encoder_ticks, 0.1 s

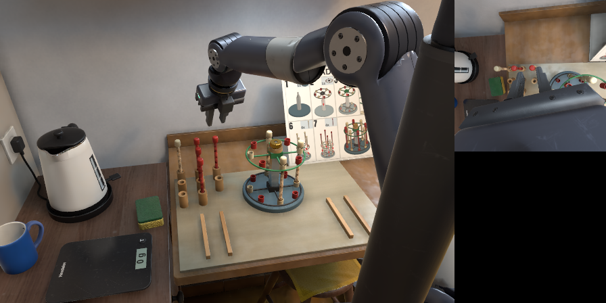R joints -43 39 61 -7 55 14, 537 412 215, 39 22 -90, 52 -85 2, 27. Torso joints 472. Base. Camera -265 261 623, 84 13 -53, 14 -99 -2
1560,2489,2737,1966,2674,2206,27,472,0,0,2048

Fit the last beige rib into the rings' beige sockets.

1510,2538,2681,1946,2662,2256,27,472,0,0,2048
